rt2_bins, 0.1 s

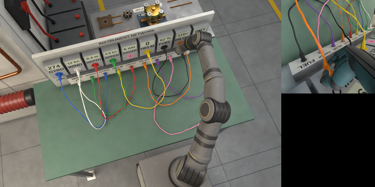R 628 -183 180, 60 -37 -71, -4 87 -50, 4, tips 13 26 91, 15 47 92, 5 38 53. Base. Camera 67 196 1181, 35 -10 -93, -29 -96 -1

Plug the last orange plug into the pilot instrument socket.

0 128 128 128 128 128 128 255 128 128 128 128 128 128 128 128 128 128 128 128
